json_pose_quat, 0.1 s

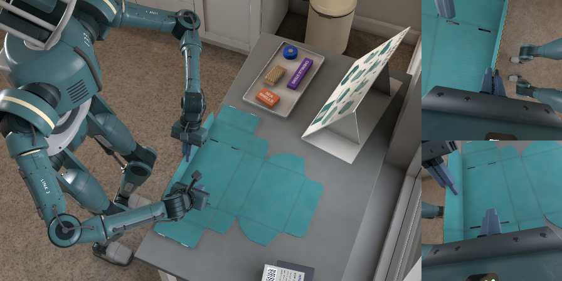R 492 -109 851, 9 70 -70, 99 -12 1, 0. L 408 -2 837, -4 -41 -91, -99 13 -2, 3. Base. Camera 842 -841 2322, -21 52 -83, 95 30 -5
{"right": {"position": [0.492, -0.109, 0.851], "rotation": [0.251, -0.690, -0.613, -0.292], "gripper": 0.000}, "left": {"position": [0.408, -0.002, 0.837], "rotation": [0.152, 0.642, -0.737, 0.145], "gripper": 0.003}, "base": [0.000, 0.000, 0.000]}

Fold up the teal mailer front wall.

{"right": {"position": [0.441, -0.129, 0.871], "rotation": [0.260, -0.682, -0.616, -0.296]}, "left": {"position": [0.386, 0.000, 0.837], "rotation": [0.157, 0.649, -0.730, 0.144], "gripper": 0.000}}
